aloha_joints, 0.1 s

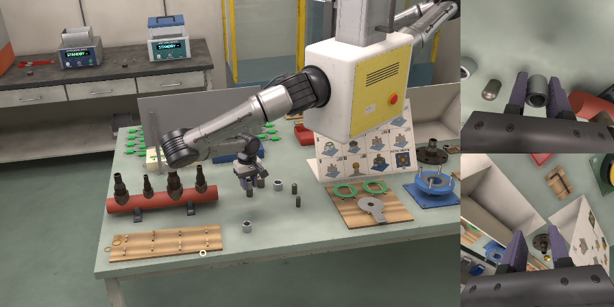R joints 8 109 -23 137 -87 66 9, 299 -420 338, 0 0 -100, 52 -85 0, 34. L joints 55 57 -104 131 44 -73 69, 276 233 97, 0 0 -100, 26 97 0, 29. Torso joints 468. Base. Camera -836 1116 1045, 70 -51 -50, -61 -79 -6
[0.954, 0.999, -1.820, 2.293, 0.776, -1.266, 1.203, 0.31, 0.144, 1.904, -0.407, 2.386, -1.517, 1.158, 0.160, 0.36, 0.468, 0.000, 0.000, 0.000]

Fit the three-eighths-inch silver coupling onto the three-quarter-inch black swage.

[1.054, 1.101, -1.799, 2.307, 0.903, -1.252, 1.082, 0.20, 0.144, 1.904, -0.405, 2.387, -1.515, 1.160, 0.160, 0.36, 0.467, 0.000, 0.000, 0.000]
